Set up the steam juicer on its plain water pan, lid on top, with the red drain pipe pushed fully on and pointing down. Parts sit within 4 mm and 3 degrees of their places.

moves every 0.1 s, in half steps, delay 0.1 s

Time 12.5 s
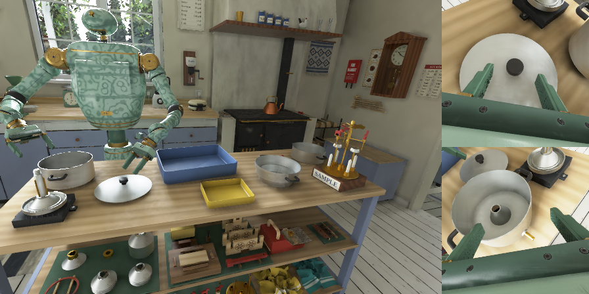C520 R309599468572561467459499409110e227558544 L406616462456566439419500559070e437569568

L477546471
L483538476
L488526482
L493516491
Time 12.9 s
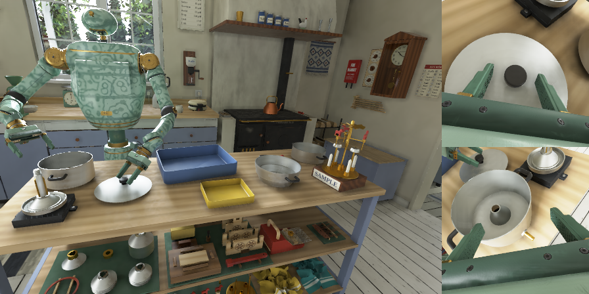C520 R309599468572561467459499409110e227558544 L401625456456566439419500559070e430570560

hold
hold
L502502502500500500460
L502504502500500500460
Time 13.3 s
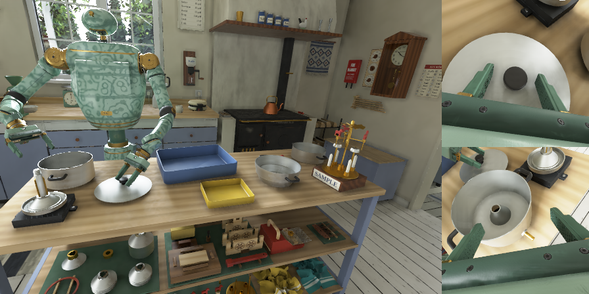C520 R309599468572561467459499409110e227558545 L401626455456566439419500559068e428570558

L500504500500500500460
L500504500500500500490
L500504500500500500490
L500504500500500500490
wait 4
R507508477504498504460 L500484500
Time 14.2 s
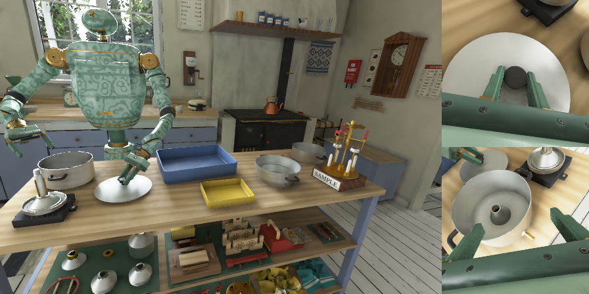C520 R309599468572561467459499409110e227558545 L401626456456566439419500559035e428570559

R516514451505498511460 L500462500
R534514435508496515460 L502444498500502500500
R546512431510496517475 L502436502500508500500
R547504445506498515500 L503422506500514500500
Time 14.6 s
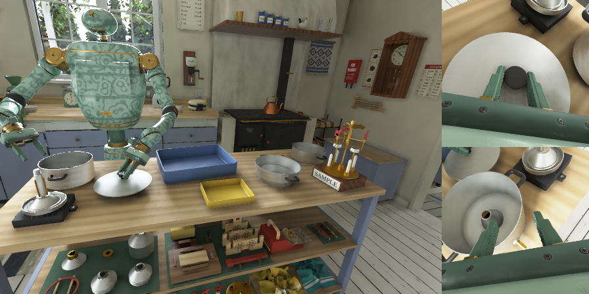C520 R315602457568568472462500408047e234559535 L401617456456566440420500560035e431569560

R538498466505498511500 L507410509500516502500
R522496484503500506500 L509406511500518502500
L511406513500520500500
L514410516500522500500
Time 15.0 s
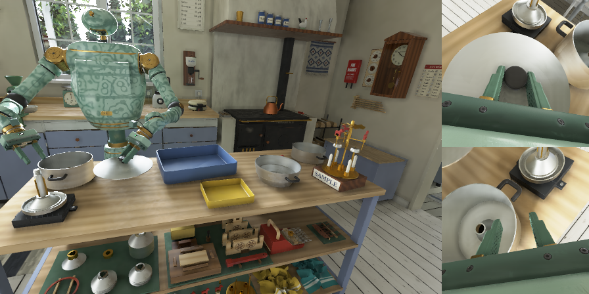C520 R322601450563573475462500407046e245559524 L403598458448566446427500569035e440564560

L522420521498522500500
L525442523498518502500
L526466521500514502500
L515484512
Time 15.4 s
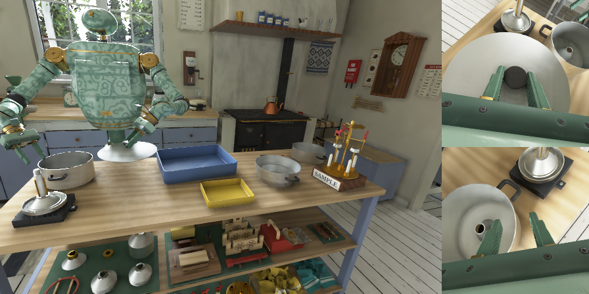C520 R321601450563573475462500407046e245559524 L407584462441566453437500578035e448556559

hold
L500500500
hold
R502504500
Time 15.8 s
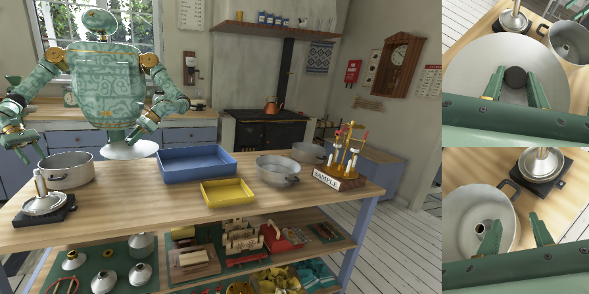C520 R321601450563573474462500407046e245559524 L409582463440566454439500579035e450555560

R510518499
R520534498
R529546497498500500500
R529550493
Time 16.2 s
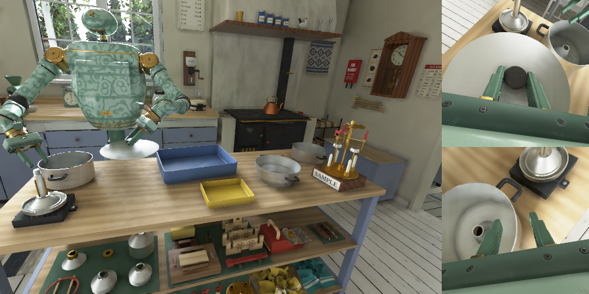C520 R324606450563573475462500407046e248560524 L409582463440566454439500579035e450555560

R527550493
R523544493
R519534494500500500500
R513524495
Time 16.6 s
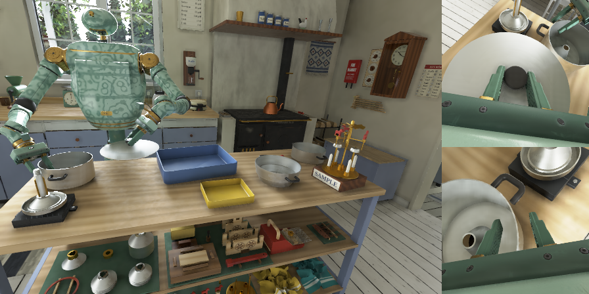C520 R330616448564573474463500407046e256563523 L409582463440566454439500579035e450555560

R506514499
R502506500
hold
R498502500500500500460
R500502500500500500460
